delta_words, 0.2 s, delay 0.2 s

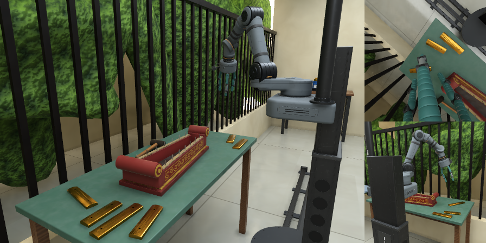R 279 192 1618, 1 94 34, 78 21 -59, 77. Base. Camera 526, 0 24 97, 100 1 0

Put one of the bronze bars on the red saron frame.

R right 21 down 31 away 8 ccw 16 tipright 8
